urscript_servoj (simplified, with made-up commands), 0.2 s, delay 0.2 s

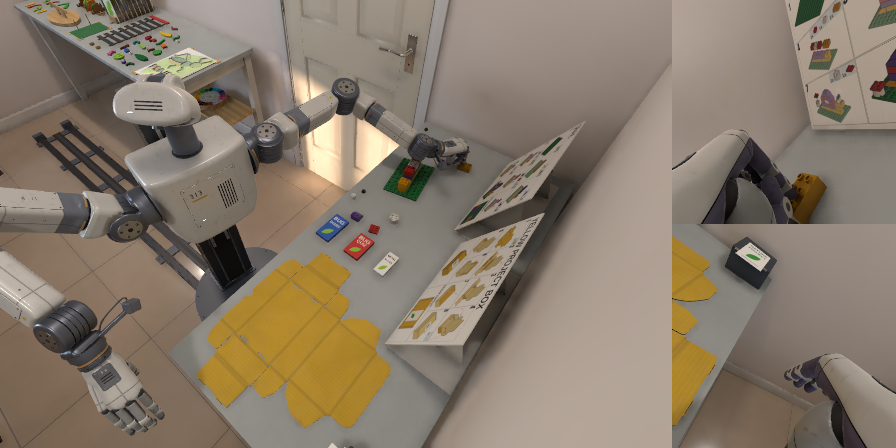R joints 0 136 -12 124 102 -25 38, 462 -377 131, 0 0 -100, 100 0 0, 96, tips 15 -12 123, 21 106 124, 4 106 125, -13 107 122, -28 104 102. L joints 77 98 -96 85 19 -51 95, 419 825 29, 18 47 -86, -32 -80 -50, 0, tips 21 -44 80, 17 -48 125, 6 -44 75, -10 -40 67, -22 -38 60. Torso joints 499. Base. Camera 882 -186 930, -48 40 -78, 66 75 -2
right: servoj([0.0084, 2.3748, -0.2115, 2.1687, 1.7762, -0.4421, 0.6629])
right: rq_move(0)
right: set_thumb([0.015, -0.012, 0.123])
right: set_index([0.021, 0.106, 0.124])
right: set_middle([0.004, 0.106, 0.125])
right: set_ring([-0.013, 0.107, 0.122])
right: set_little([-0.028, 0.104, 0.102])
left: servoj([1.3514, 1.7038, -1.6714, 1.4777, 0.3260, -0.8972, 1.6633])
left: rq_move(255)
left: set_thumb([0.021, -0.044, 0.080])
left: set_index([0.017, -0.048, 0.125])
left: set_middle([0.006, -0.044, 0.075])
left: set_ring([-0.010, -0.040, 0.067])
left: set_little([-0.022, -0.038, 0.060])
set_torso([0.499])
set_base([0.000, 0.000, 0.0000])

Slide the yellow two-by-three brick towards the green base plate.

right: servoj([0.0102, 2.3742, -0.2103, 2.1681, 1.7794, -0.4451, 0.6600])
left: servoj([1.3562, 1.7083, -1.6656, 1.4822, 0.3348, -0.9004, 1.6480])
left: set_thumb([0.022, -0.045, 0.081])
left: set_ring([-0.010, -0.040, 0.066])
left: set_little([-0.022, -0.039, 0.060])
set_torso([0.498])
set_base([0.000, 0.000, -0.0004])
